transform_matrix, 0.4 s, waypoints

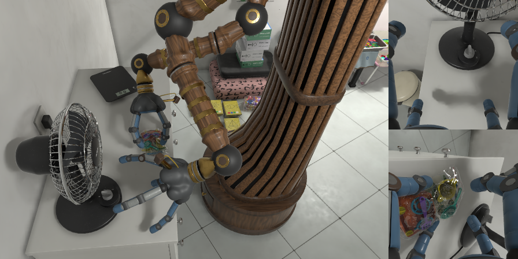R 523 243 829, -6 70 -71, 66 56 50, 92, tips 0 -60 178, 52 0 177, 0 52 177, -55 2 178. L 551 501 901, 87 -1 -50, 34 -71 61, 195, tips 0 110 179, 110 0 179, 0 -110 179, -110 0 179. Camera 435 960 1671, -6 -67 -74, -100 9 1
right matrix: -0.746 0.663 -0.063 0.523 0.437 0.559 0.705 0.243 0.502 0.498 -0.707 0.829; gripper: 0.092; thumb: 0.000 -0.060 0.178; index: 0.052 0.000 0.177; middle: 0.000 0.052 0.177; ring: -0.055 0.002 0.178
left matrix: 0.363 0.345 0.866 0.551 0.701 -0.713 -0.010 0.501 0.614 0.611 -0.500 0.901; gripper: 0.195; thumb: 0.000 0.110 0.179; index: 0.110 0.000 0.179; middle: 0.000 -0.110 0.179; ring: -0.110 0.000 0.179

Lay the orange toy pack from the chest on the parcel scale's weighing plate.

right matrix: -0.747 0.662 -0.063 0.523 0.437 0.559 0.705 0.241 0.502 0.499 -0.706 0.845; gripper: 0.077; thumb: 0.000 -0.050 0.177; index: 0.046 0.000 0.177; middle: 0.000 0.046 0.177; ring: -0.046 0.000 0.177
left matrix: 0.359 0.345 0.867 0.550 0.702 -0.712 -0.007 0.501 0.615 0.611 -0.498 0.901; thumb: 0.000 0.109 0.179; index: 0.110 0.000 0.178; middle: 0.000 -0.109 0.179; ring: -0.110 0.000 0.178
